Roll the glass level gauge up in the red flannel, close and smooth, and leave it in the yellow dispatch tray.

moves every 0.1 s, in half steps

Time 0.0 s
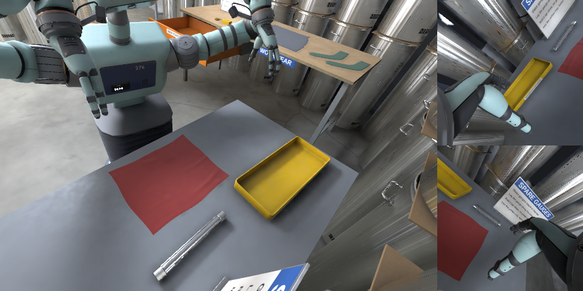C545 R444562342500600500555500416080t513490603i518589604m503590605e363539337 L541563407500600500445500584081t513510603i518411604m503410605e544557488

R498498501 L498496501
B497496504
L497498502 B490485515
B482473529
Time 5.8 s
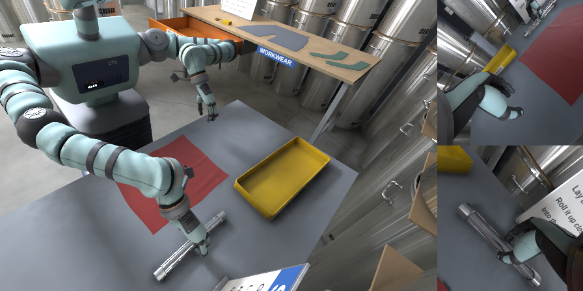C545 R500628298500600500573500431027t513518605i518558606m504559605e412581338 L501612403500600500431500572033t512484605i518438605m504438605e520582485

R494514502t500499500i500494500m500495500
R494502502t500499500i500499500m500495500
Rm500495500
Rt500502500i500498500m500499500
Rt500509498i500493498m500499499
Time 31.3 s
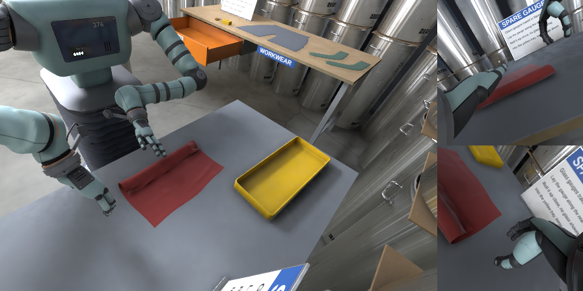C545 R442615314491599505585510448048t513509604i518570605m503570605e354547325 L454629366503587450423534554025t547413563i523380581m504372586e489602452

L498550494482496495500
L513544487492498498500e499498496
R499496503 L529528475e510482486
L541510465e515474483
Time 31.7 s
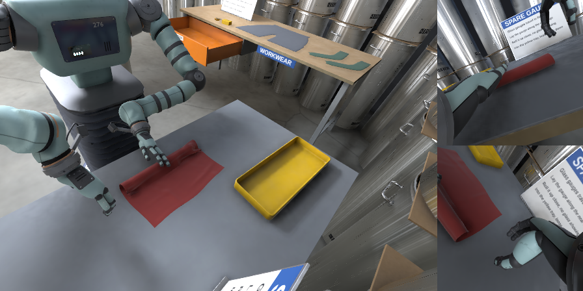C545 R442615314491599505585510448048t513509604i518570605m503570605e354547325 L458639361506582443422540549026t547413563i523380581m505370583e487604451

L545504463e514472481
L545502460e511470481
L545502460m498502503e510472479
L544500461e507474478
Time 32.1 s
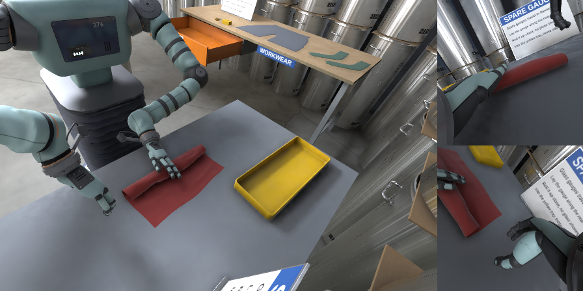C545 R442615314491599505585510448048t513509604i518570605m503570605e354547325 L468640351507582443423540549026t547413563i523380581m504370584e490597447

L540502466e504478481
L534498472e502482484
L517478486m499501501e507482493
L498458504m499501501e511486502
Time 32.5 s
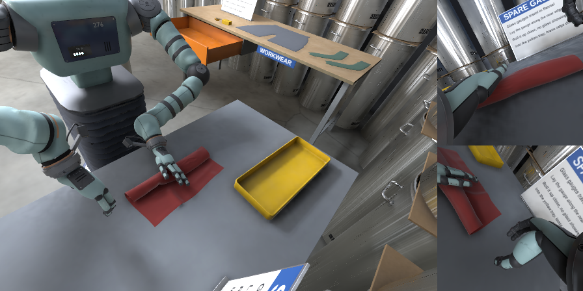C545 R442616314491599505585510448048t513509604i518570605m503570605e354547325 L473637346506582443422540549025t547413563i523380581m503372587e491593444

L468460531m500500499e507502514
L444476552m501499499e500522522
L445488551e495528521
L459494540e493522514
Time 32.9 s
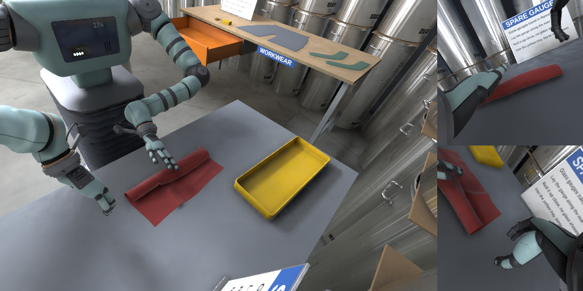C545 R442615314491599505585510448048t513509604i518570605m503570605e354547325 L463633355506582443422540549025t547413563i523380581m503371586e491596448

L478496522
L493498507
hold
hold
L501518504
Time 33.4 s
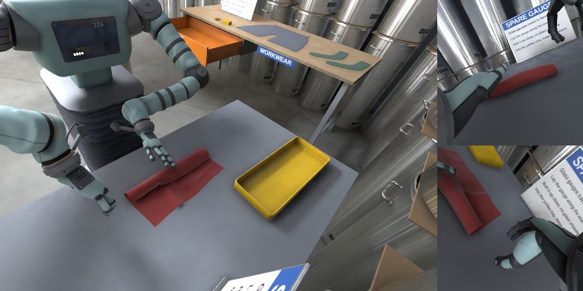C545 R442615314491599505585510448048t513509604i518570605m503570605e354547325 L462633357506582443422539549025t547413563i523380581m504371586e491598449

L504534502500502500500
L519526485
L538512467e507476481
L547506459m499500500e508470476
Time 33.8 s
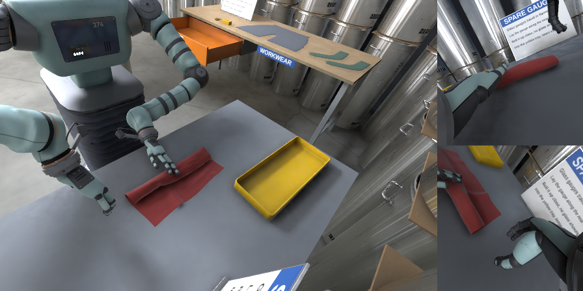C545 R442615314491599505585510448048t513509604i518570605m503570605e354547325 L466639353506582443423540549026t547413563i523380581m505369583e490597447

L549506458m498502503e503474476
L549504458m498503503e500476476
L547506459m497504505e497478473
L544504461m497504504e493482476
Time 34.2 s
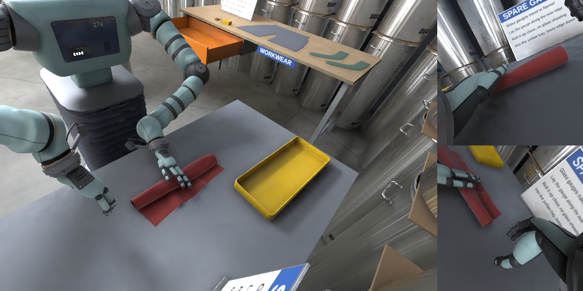C545 R442615314491599505585510448048t513509604i518570605m503570605e354547325 L475640344506582443423540550026t547413563i523380581m505369584e491591442

L536500468m498504504e494484480
L519478485e503482491
L498456504498500501500e513482501
L468460531m500499499e514498517
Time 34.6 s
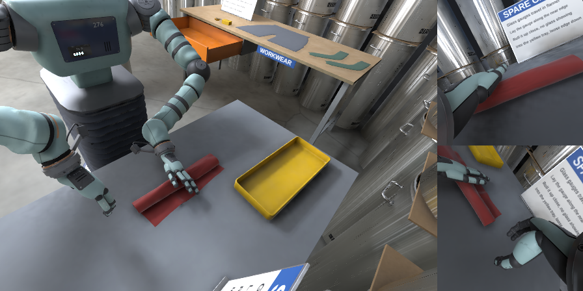C545 R442616314491599505585510448048t513509604i518570605m503570605e354547325 L481637338506582443423540550024t547413563i523380581m503373588e492587440

L443476555m501498498e508516526
L445488554e503522522
L458496541e498520516
L477500520
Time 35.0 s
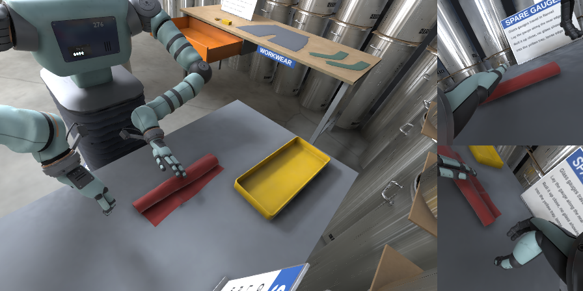C545 R442615314491599505585510448048t513509604i518570605m503570605e354547325 L470633349506582443423540549025t547413563i523380581m503372586e493592445

L493498507
hold
hold
R501494502t500498500i500503500m500503500 L504486507
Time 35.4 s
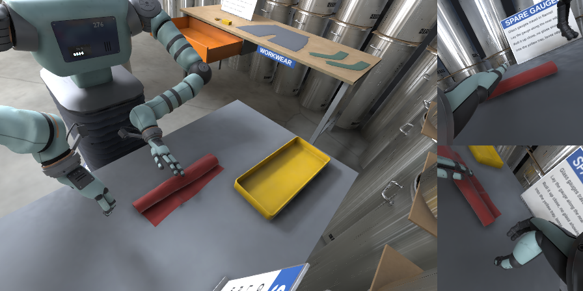C545 R442615314491599505585510448048t513509604i518570605m503570605e354547325 L469633350506582443423540549025t547413563i523380581m503372586e493592445

R503490498t500492500i500508500m500508500 L510476515
R506490498t500490500i500511500m500511500 L517472525
R507490500 L523472535
R510490501t500495500 L530480545503502501500e533476538
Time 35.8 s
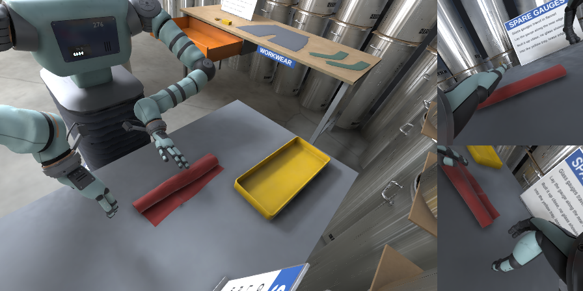C545 R443614313491599505585510448067t512500604i518580605m503579605e355547325 L473628355506582443423540549025t547413563i523380581m503372586e497590450

R516492506499502498500 L535488551506502501500e535472544
R530496523499506498500 L536492553506502501500e531474549
R546498539498508497500 L534492554504502499500e529476550
R558500547496508498500 L535492556504502499500e527474551
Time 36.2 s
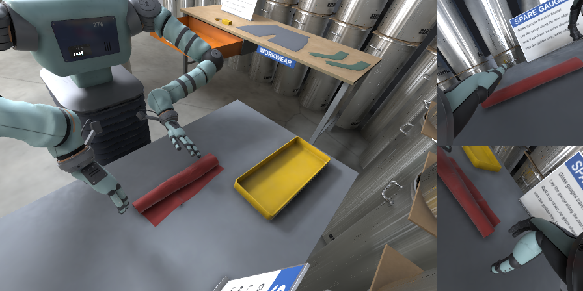C545 R450614317493600505583508445070t512497604i518581605m503581605e362548326 L481626366504584446424538552025t547413563i523380581m503372586e505584461

R565500553496510498500 L534494554506502501500e523472552
R566500555497512495500 L534492554506502501500e520470554
R563502554497510495500 L534492554506502501500e517468554
R564500551497510495500 L534492554e514466553
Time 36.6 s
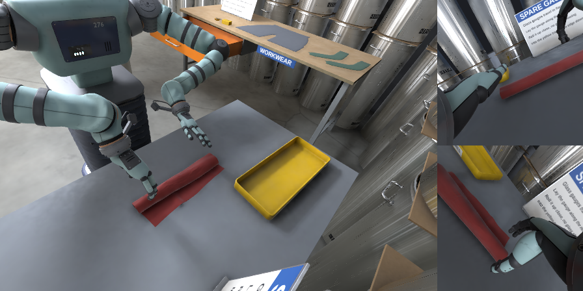C545 R465615328495600503578505438071t512497604i518581605m503581605e377549329 L489625378503586449424535555025t547413563i523380581m503372586e510578474

R564500551497510495500 L533492553504502499500
R563502554497510495500 L530494548506502501500
R562500552497510495500 L526494543506500501500
R552500542498508497500 L521494534
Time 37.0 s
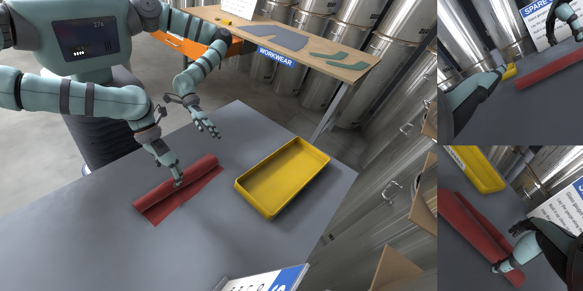C545 R480615339498600501573502432071t512497604i518581605m503581605e393551336 L497624389502588452425533557025t547413563i523380581m503372586e512571485

R538500532498506497500 L513494523
R520498518498504497500 L505494511502502499500
hold
L497496499500500500500
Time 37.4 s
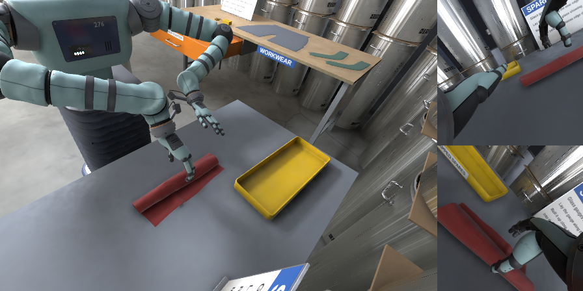C545 R486616344500600499571500430071t512497604i518581605m503581605e399552341 L499624392502588453425533558025t547413563i523380581m503372586e512569489

hold
L497498499
hold
hold
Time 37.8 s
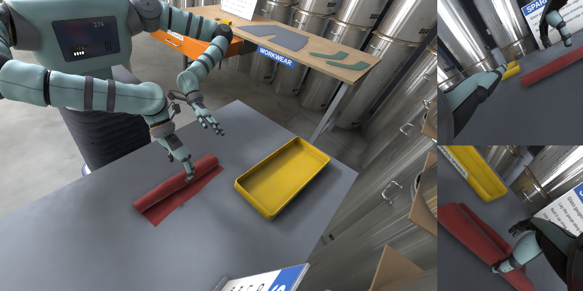C545 R486616344500600499571500430071t512497604i518581605m503581605e399552341 L499624392502588453425533557025t547413563i523380581m503372586e512569489

R494496499
hold
hold
hold
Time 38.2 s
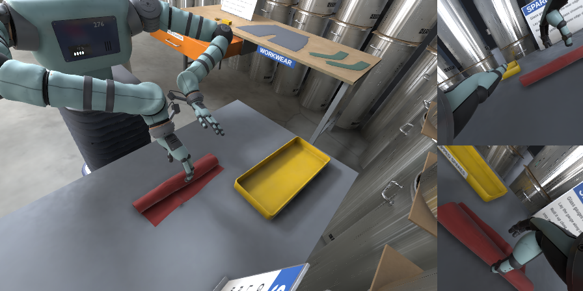C545 R486616343500600499571500430071t512497604i518581605m503581605e399551340 L499624392502588453425533557025t547413563i523380581m503372586e512569489

R497516502t500506500i500494500m500495500
R497534502
R496538501i500494500m500495500
R497536499t500505500i500494500m500495500
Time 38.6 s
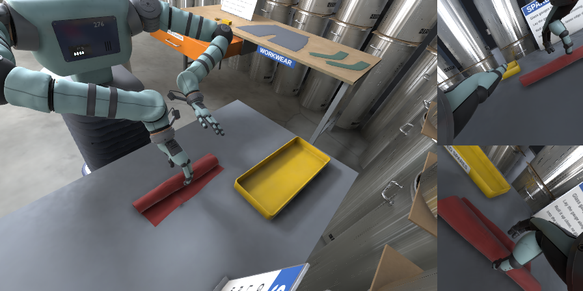C545 R486622344500600499571500430060t513503604i518575605m503576605e399555341 L499624392502588453425533557025t547413563i523380581m503372586e512569489

R498532501t500505500i500494500m500495500
R497526502t500505500i500494500m500495500
R494514502t500505500i500495500m500495500
R494502502t500505500i500495500m500495500
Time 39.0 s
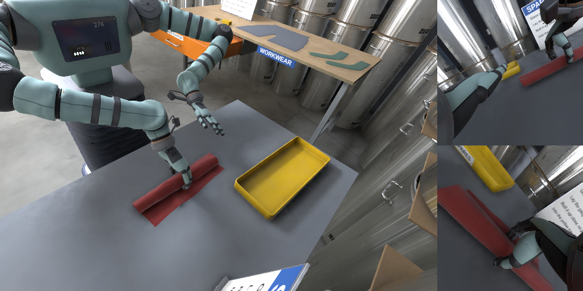C545 R485628344500600499571500430048t513508604i518568605m504570605e400559342 L499624392502588453425533557025t547413563i523380581m503372586e512569489

Rt500505500i500495500m500495500
R494496502t500504500i500495500m500495500
R495496503t500504500i500495500m500495500
R495496503t500504500i500495500m500495500
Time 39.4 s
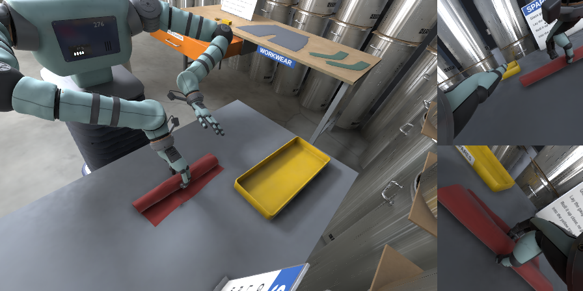C545 R485628344500600499571500430037t513513604i518562605m504564605e400559341 L499624392502588453425533557025t547413563i523380581m503372586e512569489

Rt500504500i500495500m500495500
R492496506t500504500i500495500m500495500
R476496518t500504500i500495500m500495500
R461496531t500504500i500495500m500495500e484500487
